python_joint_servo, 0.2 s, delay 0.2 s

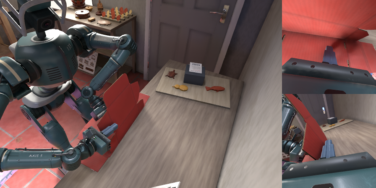R joints 70 56 -83 93 -12 44 -97, 503 -107 120, 14 98 -12, 99 -14 0, 0. L joints 102 1 -124 117 -147 81 -48, 444 -36 18, 80 -11 -59, -9 -99 7, 0. Torso joints 285. Base. Camera 843 -484 742, -37 65 -66, 86 51 2
right.servo_j([1.220, 0.981, -1.457, 1.629, -0.202, 0.768, -1.687])
right.gripper.move(0.000)
left.servo_j([1.775, 0.026, -2.158, 2.038, -2.559, 1.410, -0.843])
left.gripper.move(0.000)
torso.move(0.285)
base.move(0.000, 0.000, 0.000)

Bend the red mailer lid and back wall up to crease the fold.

right.servo_j([1.152, 1.098, -1.465, 1.831, -0.183, 0.682, -1.753])
left.servo_j([1.766, 0.030, -2.163, 2.030, -2.541, 1.385, -0.855])
torso.move(0.283)
